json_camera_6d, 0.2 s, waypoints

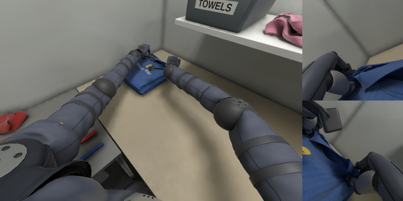R 122 -212 753, 13 13 98, 19 -98 10, 0, tips 22 47 121, 21 63 128, 3 47 126, -13 47 122, -27 49 109. L -21 -335 857, 18 7 98, -24 97 -3, 3, tips 14 -33 126, 21 -52 126, 1 -50 127, -13 -48 122, -28 -49 109. Base. Head 20 49. Camera 494, 0 -66 -75
{"right": {"position": [0.122, -0.212, 0.753], "rotation": [-0.975, -0.169, 0.146, 0.185, -0.977, 0.103], "gripper": 0.000, "thumb": [0.022, 0.047, 0.121], "index": [0.021, 0.063, 0.128], "middle": [0.003, 0.047, 0.126], "ring": [-0.013, 0.047, 0.122], "little": [-0.027, 0.049, 0.109]}, "left": {"position": [-0.021, -0.335, 0.857], "rotation": [0.953, 0.231, -0.195, -0.241, 0.970, -0.028], "gripper": 0.003, "thumb": [0.014, -0.033, 0.126], "index": [0.021, -0.052, 0.126], "middle": [0.001, -0.050, 0.127], "ring": [-0.013, -0.048, 0.122], "little": [-0.028, -0.049, 0.109]}, "base": [0.000, 0.000, 0.000], "head": [0.351, 0.851]}

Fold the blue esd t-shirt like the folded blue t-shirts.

{"right": {"position": [0.125, -0.215, 0.754], "rotation": [-0.974, -0.170, 0.148, 0.186, -0.977, 0.104], "gripper": 0.000, "thumb": [0.020, 0.069, 0.108], "index": [0.019, 0.031, 0.116], "middle": [0.005, 0.036, 0.119], "ring": [-0.013, 0.047, 0.122], "little": [-0.027, 0.049, 0.109]}, "left": {"position": [-0.021, -0.337, 0.856], "rotation": [0.954, 0.229, -0.194, -0.240, 0.970, -0.034], "gripper": 0.000, "thumb": [0.020, -0.074, 0.106], "index": [0.019, -0.029, 0.116], "middle": [0.006, -0.037, 0.120], "ring": [-0.012, -0.047, 0.121], "little": [-0.028, -0.049, 0.109]}, "base": [0.000, 0.000, 0.000], "head": [0.350, 0.852]}
